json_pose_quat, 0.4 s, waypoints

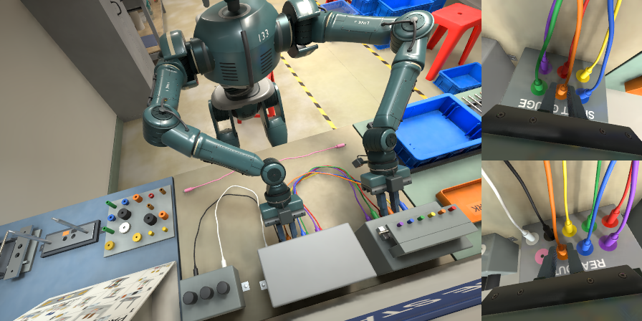R 645 -46 895, 68 0 -73, 1 100 0, 21. L 647 250 895, 69 0 -72, 0 100 1, 22. Base. Camera 780 -129 1538, -57 3 -82, 25 96 -14
{"right": {"position": [0.645, -0.046, 0.895], "rotation": [0.365, 0.003, 0.931, -0.001], "gripper": 0.021}, "left": {"position": [0.647, 0.250, 0.895], "rotation": [0.372, 0.003, 0.928, 0.003], "gripper": 0.022}, "base": [0.000, 0.000, 0.000]}

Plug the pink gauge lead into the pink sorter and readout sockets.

{"right": {"position": [0.638, -0.046, 0.898], "rotation": [0.365, 0.002, 0.931, 0.000], "gripper": 0.027}, "left": {"position": [0.639, 0.250, 0.898], "gripper": 0.019}}
